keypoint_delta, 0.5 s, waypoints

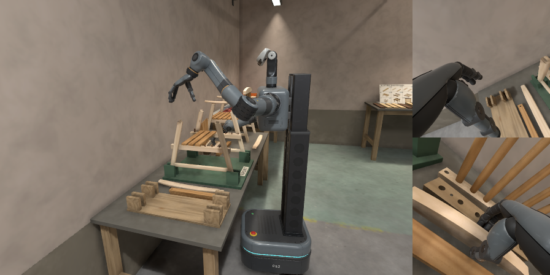R 78 679 2122, 0 100 0, -94 0 33, 44, tips 17 17 123, 26 77 125, 6 77 125, -15 77 121. L -129 155 1295, 0 100 0, 99 0 -16, 96, tips 17 13 122, 29 -106 123, 6 -107 125, -18 -107 121. Base. Camera 703, -1 27 96, 100 4 0

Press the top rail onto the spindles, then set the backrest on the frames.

R500501500484499506516499495t500507500i499489500m500490500r500490500 L500500500 B500500500
